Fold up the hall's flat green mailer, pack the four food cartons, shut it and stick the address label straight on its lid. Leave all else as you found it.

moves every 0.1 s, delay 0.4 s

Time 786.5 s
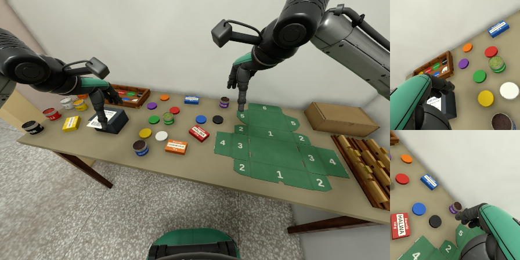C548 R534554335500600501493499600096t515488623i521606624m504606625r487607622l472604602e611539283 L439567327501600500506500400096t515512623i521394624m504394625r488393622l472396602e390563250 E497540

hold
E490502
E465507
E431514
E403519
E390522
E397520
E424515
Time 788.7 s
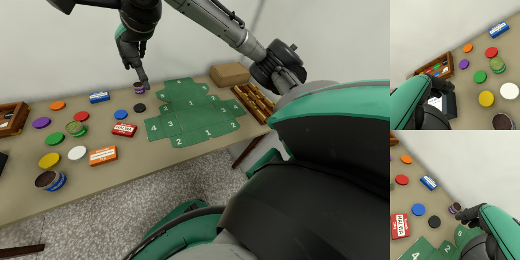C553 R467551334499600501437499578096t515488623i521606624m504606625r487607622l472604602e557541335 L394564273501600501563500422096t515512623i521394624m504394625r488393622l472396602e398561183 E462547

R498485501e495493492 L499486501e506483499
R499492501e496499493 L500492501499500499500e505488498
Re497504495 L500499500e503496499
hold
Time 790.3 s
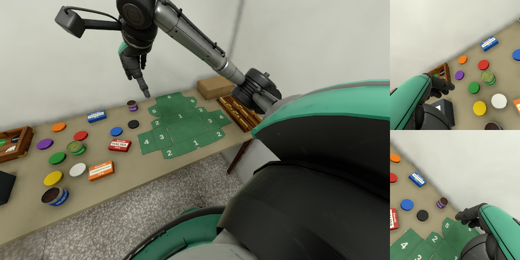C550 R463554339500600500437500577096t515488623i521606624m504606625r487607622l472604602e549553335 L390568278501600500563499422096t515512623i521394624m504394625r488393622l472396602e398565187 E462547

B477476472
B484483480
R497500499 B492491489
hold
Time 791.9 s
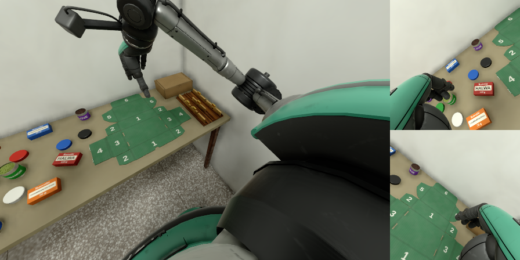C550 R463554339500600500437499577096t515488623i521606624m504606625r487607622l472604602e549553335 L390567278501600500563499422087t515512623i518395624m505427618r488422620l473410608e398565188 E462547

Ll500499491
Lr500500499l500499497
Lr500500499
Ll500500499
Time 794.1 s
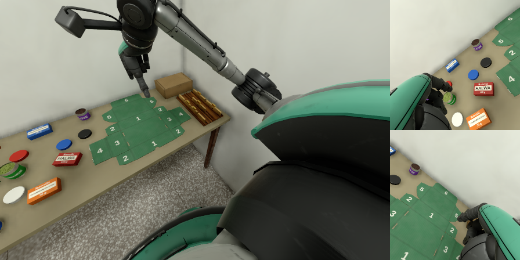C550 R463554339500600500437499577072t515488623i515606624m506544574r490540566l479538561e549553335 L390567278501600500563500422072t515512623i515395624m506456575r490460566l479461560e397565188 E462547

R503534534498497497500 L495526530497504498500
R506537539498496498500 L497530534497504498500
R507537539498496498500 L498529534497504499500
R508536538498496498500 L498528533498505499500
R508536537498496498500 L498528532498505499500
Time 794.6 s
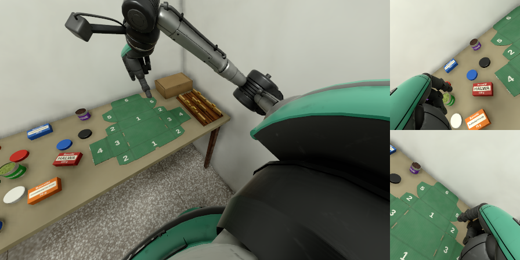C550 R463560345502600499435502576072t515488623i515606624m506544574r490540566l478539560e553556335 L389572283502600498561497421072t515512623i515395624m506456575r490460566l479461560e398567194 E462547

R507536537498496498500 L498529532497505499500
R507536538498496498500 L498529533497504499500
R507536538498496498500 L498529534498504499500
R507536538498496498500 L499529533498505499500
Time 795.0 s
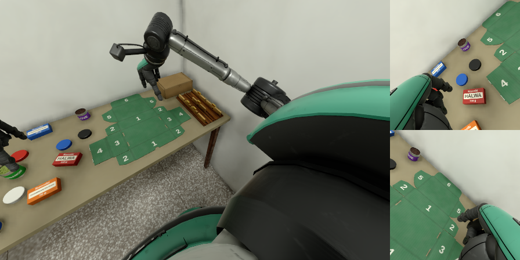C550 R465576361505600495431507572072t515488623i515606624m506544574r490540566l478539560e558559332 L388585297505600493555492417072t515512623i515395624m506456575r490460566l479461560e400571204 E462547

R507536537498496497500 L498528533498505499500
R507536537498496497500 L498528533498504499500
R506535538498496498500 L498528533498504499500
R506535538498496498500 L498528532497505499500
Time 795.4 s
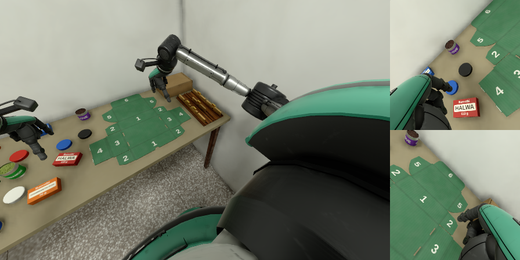C550 R469594380510599491426513566072t515488623i515606624m506544574r490540566l478539560e557561332 L387599313507599488548486413072t515512623i515395624m506456575r490460566l479461560e404571217 E462547

R506534537498496498500 L498527532498505499500
R505528531499497498500 L498523527498504499500
R502515516 L499513515
R500503504501499500500
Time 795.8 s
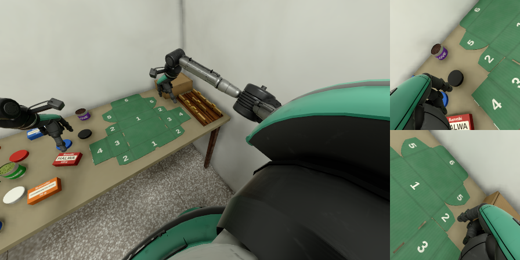C550 R471607394514598488424518562072t515488623i515606624m506544574r490540566l478539560e547562332 L386609325508598483543482411072t515512623i515395624m506456575r490460566l479461560e410569231 E462547

hold
hold
hold
hold
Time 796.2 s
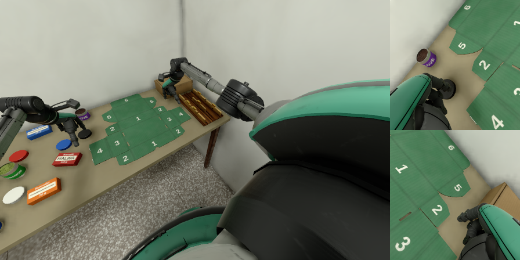C550 R473618404517598486422522559072t515488623i515606624m506544574r490540566l478539560e537560331 L385617333509598480538478410072t515512623i515395624m506456575r490460566l479461560e415564240 E462547

R499500501 L499501500
L499500500
hold
hold
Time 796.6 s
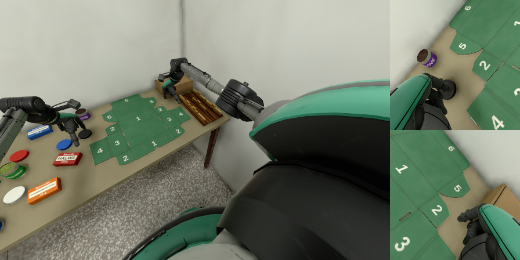C550 R473617404517598487422521558072t515488623i515606624m506544574r490540566l478539560e537560332 L385617334508598481538479410072t515512623i515395624m506456575r490460566l479461560e415565241 E462547

hold
hold
hold
hold
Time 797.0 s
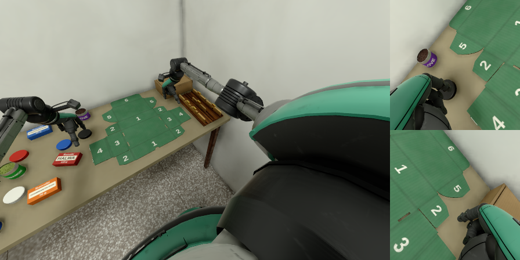C550 R473617404517598487422521558072t515488623i515606624m506544574r490540566l478539560e536560332 L385617334508598481538479410072t515512623i515395624m506456575r490460566l479461560e415564241 E462547

hold
E501500
E514501
E542502
E576504
E603505
E615506
E607506
E580504
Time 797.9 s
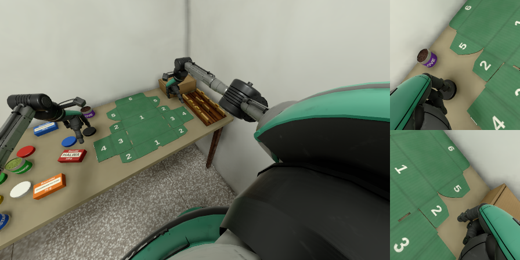C551 R489617406515598486427521565072t515488623i515606624m506544574r490540566l478539560e546560329 L395617345506598480530479407072t515512623i515395624m506456575r490460566l479461560e416564249 E467547

hold
hold
hold
hold
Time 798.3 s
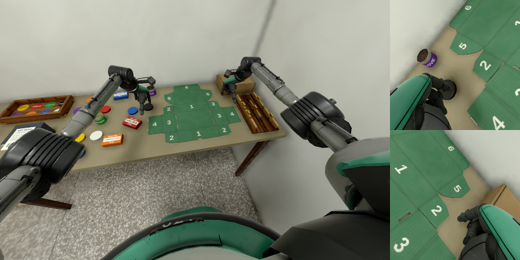C553 R569616396507598480464521591072t515488623i515606624m506544574r490540566l478539560e585559301 L457616382497598479486479403072t515512623i515395624m506456575r490460566l479461560e434564287 E494549

hold
hold
hold
hold
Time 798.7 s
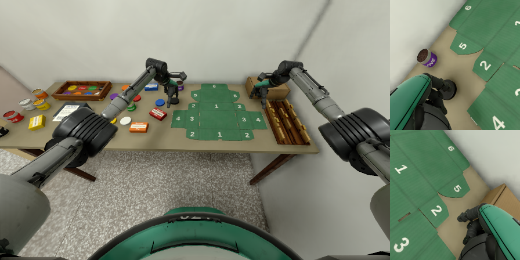C553 R586616388505598480474521594072t515488623i515606624m506544574r490540566l478539560e592559292 L474616387495598480475479405072t515512623i515395624m506456575r490460566l479461560e441564295 E500549

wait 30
R503521495 L503521496
R505541491500501500500 L506541492
R505544492 L506544493500501500500
R503531496 L503531497
R501517498 L501516499
L500505499
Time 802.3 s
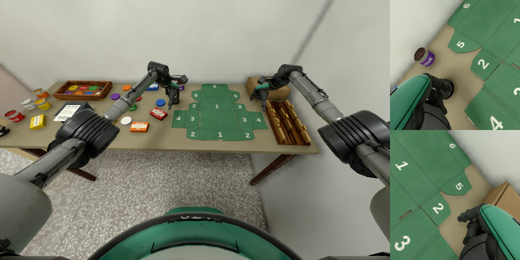C553 R588627386505598479475521594072t515488623i515606624m506544574r490540566l478539560e592562291 L475627385495598479475479406072t515512623i515395624m506456575r490460566l479461560e442567293 E500549

L500500499
hold
hold
hold
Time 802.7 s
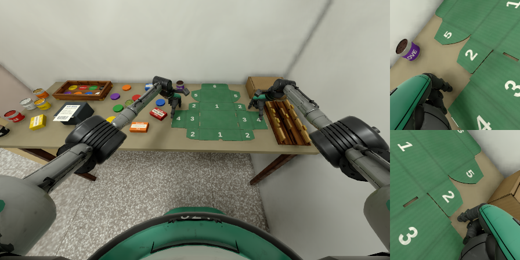C553 R588634385505598479475521594072t515488623i515606624m506544574r490540566l478539560e589564291 L476633384495598480474479406072t515512623i515395624m506456575r490460566l479461560e445568293 E500549

hold
L500499500
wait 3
R501500499 L500501500
R501501499 L500502500
R501502499501500500500 L500502500
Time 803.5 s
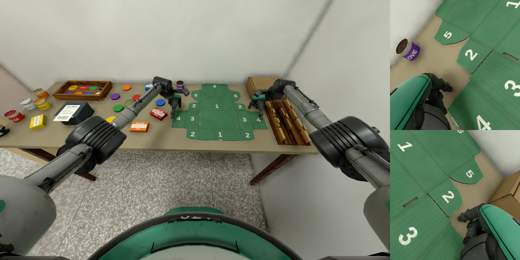C553 R588634385505598480475521595072t515488623i515606624m506544574r490540566l478539560e589564291 L476634384495598480474479406072t515512623i515395624m506456575r490460566l479461560e444569292 E500549

R500502500 L500502499
R500502499 L500502499
R499502500 L500502500
hold
hold
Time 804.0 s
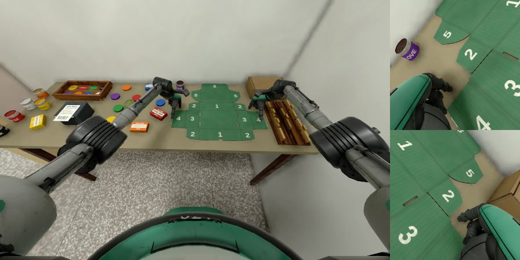C553 R589634385505598480475520595072t515488623i515606624m506544574r490540566l478539560e590565290 L476634384495598480474479406072t515512623i515395624m506456575r490460566l479461560e445569292 E500549

R500501499
hold
hold
hold
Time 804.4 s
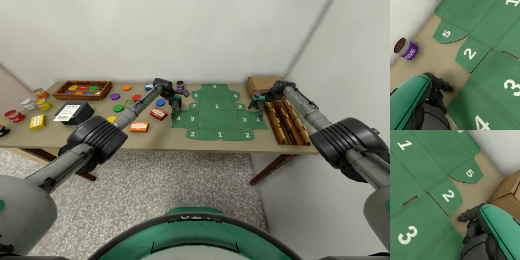C553 R589635385505598481475520595072t515488623i515605624m506544574r490540566l478539560e590565290 L476635384495598480474479406072t515512623i515395624m506456575r490460566l479461560e445569293 E500549

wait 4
L500500500
R500502500 L500501500
L500502500
Ri500501500 L500503500
L500503500
hold
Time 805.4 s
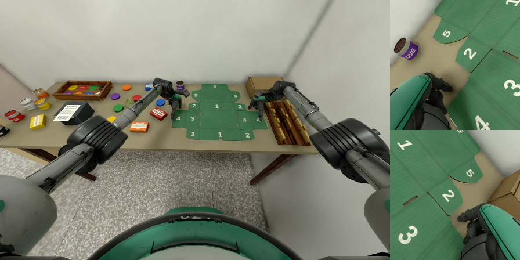C553 R589635385505598481475520595072t515488623i515606624m506544574r490540566l478539560e590565290 L476635384495598480474479406072t515512623i515395624m506456575r490460566l479461560e445569293 E500549

Li501499500
hold
hold
L500503500
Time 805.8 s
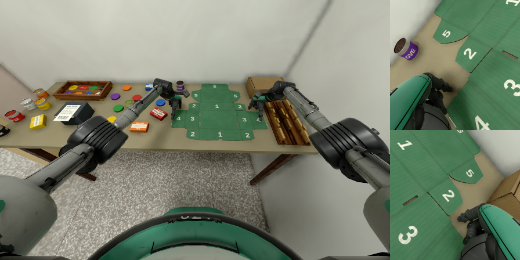C553 R589635385505598481475519595072t515488623i515605624m506544574r490540566l478539560e590565291 L476636385495598481474480405072t515512623i515395624m506456575r490460566l479461560e445569293 E500549

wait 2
R498502497i501502499 L500503496
R496502493498500499500 L500503491i501498499
R494502488 L500503486
R493502484 L499502482498500501500
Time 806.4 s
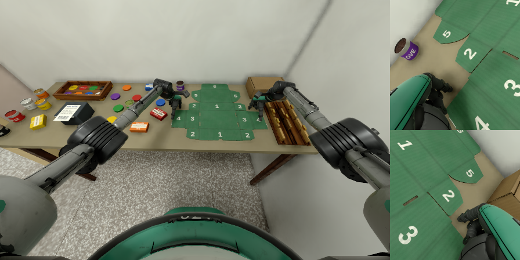C553 R589635385505598481475519595072t515488623i515605624m506544574r490540566l478539560e590565291 L476636385495598481474480405072t515512623i515395624m506456575r490460566l479461560e445569293 E500549

R494502480498499500500 L499502479
R496502477 L498502476498500500500i501500500
R497502474i502501500 L497503474i501500500
R496502473 L496503474
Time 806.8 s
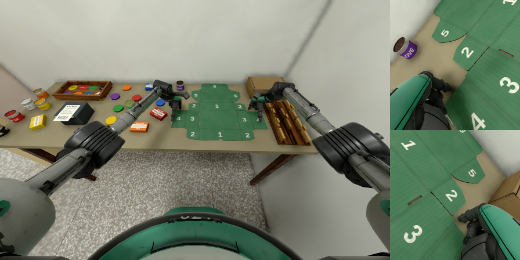C553 R587635382506598481475520595072t515488623i515606623m506544574r490540566l478539560e595568285 L476636381495598481474480405072t515512623i515394623m506456575r490460566l479461560e440574289 E500549

R494502473 L495502474
R492502474i501498501 L492502474
R490502475i501497501 L489503475
R487502476i501496501 L487503476
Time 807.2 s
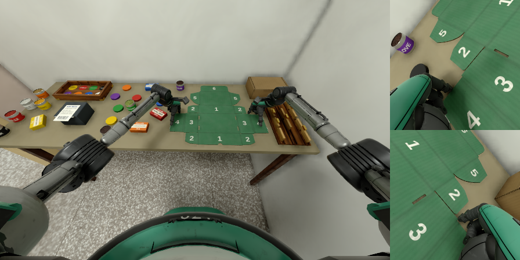C553 R586635373506598480475520595073t515488623i515607623m506544574r490540566l478539560e604571276 L476636371495598481475480405072t515512623i515394623m506456575r490460566l479461560e432580282 E500549

R485502477i501495502 L485503477
R483502479i501495502 L482503479i500501500
R481502481i501495502 L480503481
R479502482i501495502 L479503483
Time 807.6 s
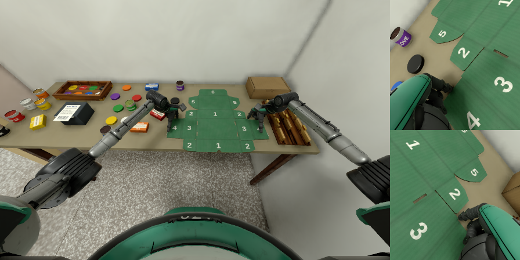C553 R582635362506598481475520595074t515488623i515609622m506544574r490540566l478539560e610572268 L472636360495598481475480405072t515512623i516394624m506456575r490460566l479461560e423583274 E500549

R479502483i501495502 L478503483i499500500
R479503483 L478503483
R478502483 L477503483e480494486
R477502484i502497501 L476503485i499501500
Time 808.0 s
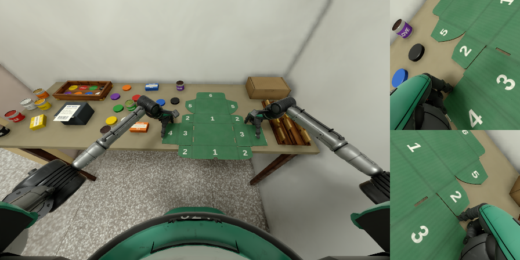C553 R575635355506598481475520595073t515488623i515607623m506544574r490540566l478539560e612573263 L465636353495598481474480405072t515512623i516395624m506456575r490460566l479461560e415584267 E500549

R477502486 L477503486i499502501
R478502486e498502500 L478503486i498503501
R484503486i502502500e501500499 L483503486
R491503486i502504499 L491503486
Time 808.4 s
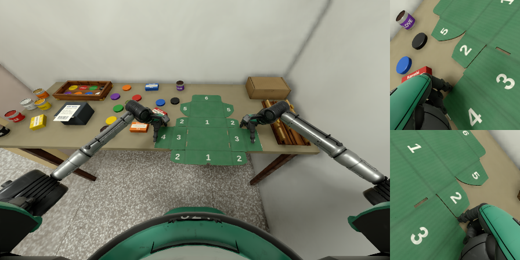C553 R567635348506598480475520595071t515488623i514604624m506544574r490540566l478539560e613574261 L457636346495598481474480405073t515512623i516393623m506456575r490460566l479461560e407582260 E500549

R496503488 L497503489i500505501
Ri502500500 L499502493i500505502
R500502498i502498501 L500503497i501506502
hold
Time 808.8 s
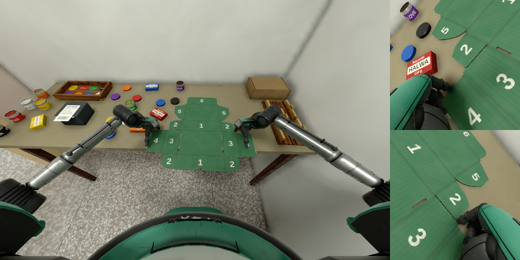C553 R560635342506598481475520595071t515488623i515603625m506544574r490540566l478539560e613574260 L449636341495598481474480405073t515512623i514392623m506456575r490460566l479461560e401580255 E500549

Ri502496502 Li502506502
R500490501 L501492499i502506503
R500473504498500501500 L503474501
R502469507498501505500i500499500 L514469500501501500500i501502501
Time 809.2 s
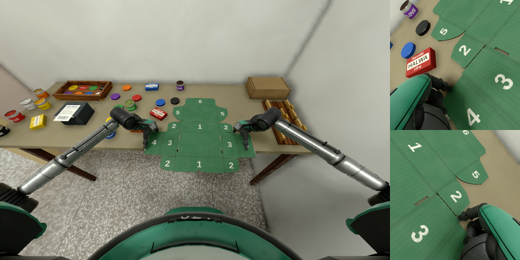C553 R559635340506598480475521595073t515488623i515608623m506544574r490540566l478539560e614574259 L449636339495598481475480405073t515512623i513393623m506456575r490460566l479461560e400580254 E500549

R504481507498502510500i498501499 L528480494503501499500i500497499
R505493506498502515500 L540494488504502498500i500496499
R506500506497502517500 L546500485505503498500
R506503506497503517500 L548503485506503498500
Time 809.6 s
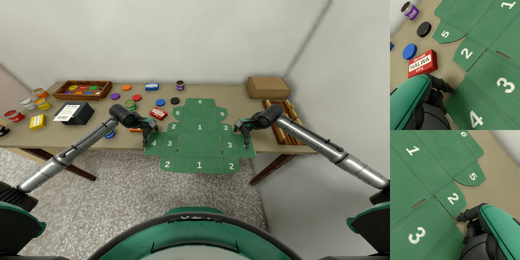C553 R559628341504598479475521594071t515488623i517604625m506544574r490540566l478539560e615572260 L450629339494598480474479406070t515512623i515398625m506456575r490460566l479461560e400579255 E500549

R505503506498503517500 L548503485506502498500
R505503506498503517500 L547503484505502498500
R506504506498503517500 L547503484505503498500
R506504506498503516500 L546504485506503498500
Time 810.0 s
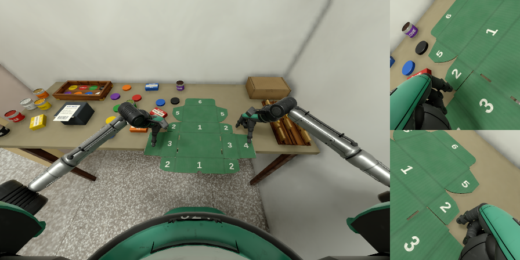C553 R560625344483595475473520594070t515488623i515601625m506544574r490540566l478539560e616571258 L468626335496599487471486405072t515512623i515394624m506456575r490460566l479461560e406584256 E500549

R505505505498503515500 L542505486506502498500e521512501
R503506504498502512500 L533510489504502498500
R502509502499501508500 L522515493502501499500
R501510501500501505500 L512520496501501499500
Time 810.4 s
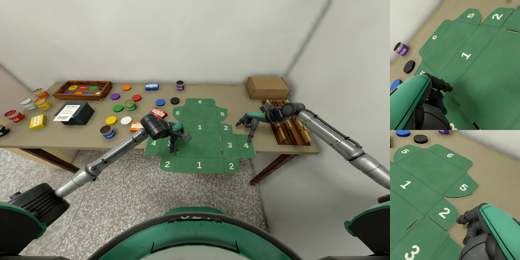C553 R562626346456586473473516595070t515488623i515601625m506544574r490540566l478539560e615574256 L491628328499600496467496406072t515512623i515394624m506456575r490460566l479461560e416591256 E500549

R500512500 L504523498
R500508500 L500518499
R500504500
hold
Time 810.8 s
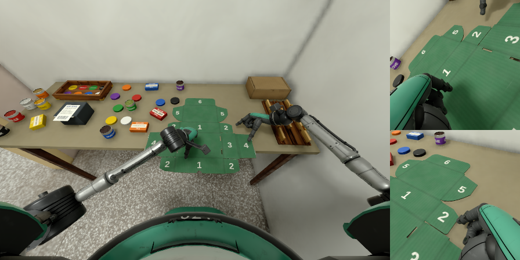C553 R562629348445579472472514595070t515488623i515601625m506544574r490540566l478539560e613577256 L501633325500600500465500406072t515512623i515394624m506456575r490460566l479461560e421594255 E500549

L499504500
hold
L499503499504499501500
L499503497510499500500t500498501
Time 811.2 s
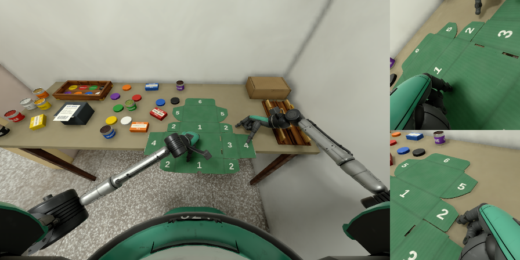C553 R562632348444578472473514595070t515488623i515601625m506544574r490540566l478539560e612578257 L502638325501600501465501406073t515513623i515394624m506456575r490460566l479461560e422595254 E500549

L499503496514500500500
L499503496516500500500
L499504496516500500500t501498501
L499504497516500500500
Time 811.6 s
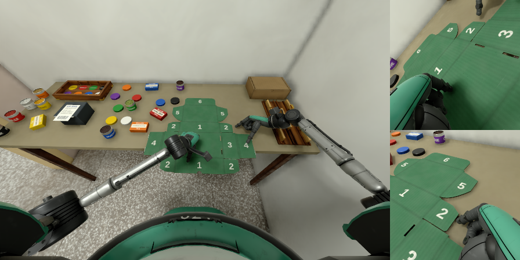C553 R562632348444578472473514595070t515488623i515601625m506544574r490540566l478539560e612578256 L502638325500600508465507406073t514514623i515395624m506456575r490460566l479461560e421595252 E500549

L499503498512500500500
Lt502498501
hold
L499502501t502498501i500501500
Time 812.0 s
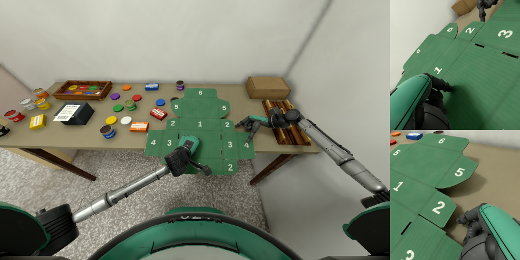C553 R563632348444578472473514595070t515488623i515601625m506544574r490540566l478539560e612578257 L502638324500595530465528411073t514513623i515394624m506456575r490460566l479461560e419597244 E500549

hold
R495497500
R488493498
R485489496
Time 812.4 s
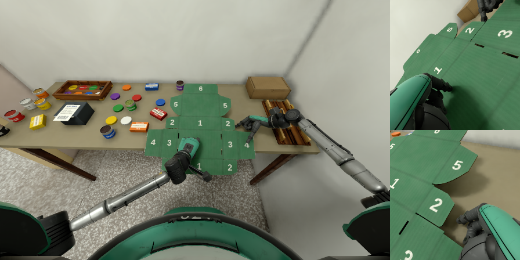C553 R563632348444578472473514595070t515488623i515601625m506544574r490540566l478539560e612578256 L502638324500594535465533412072t515512623i515394624m506456575r490460566l479461560e419597242 E500549

R488485494499501500500
R489481493499502500500 Li500502501
R488479492500503500500i501505498 L499502501500500500500t502498501
R485483495499504501500i501506498 L499501502496500500500
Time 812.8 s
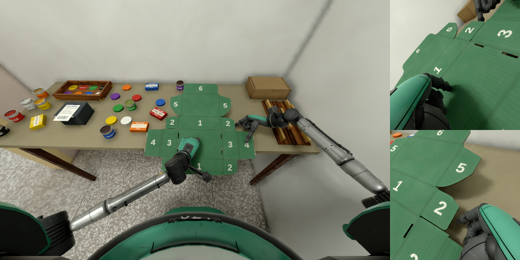C553 R559629347444578473473514595070t515488623i515601625m506544574r490540566l478539560e613577256 L502638324500594535465533412073t515512623i515393623m506456575r490460566l479461560e419597242 E500549

R482490500496504502500i502506498 L499501503490500500500t502497501i501503500
R479499506494503503500i502506498 L499501505485500500500i502503501
R477505509493503502500 L499501506482500501500i502503501
R476509510493503500500 L499501505482500501500i502504501
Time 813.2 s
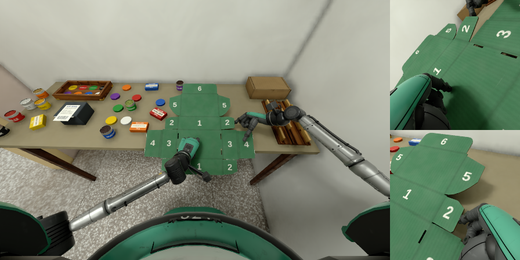C553 R554621344443578475478515596071t515488623i514603624m506544574r490540566l478539560e616575254 L501638324500594533465531412073t515513623i514394624m506456575r490460566l479461560e419597243 E500549

R474510509495501496500 L499502504484500500500t501495502i502505502
R471511507498499491500i501503499 L500502502489500500500t501495502i501506502
R469512504501497487500 Lt501494502i501507502
R472515501502496485500 Lt500494502i501507502
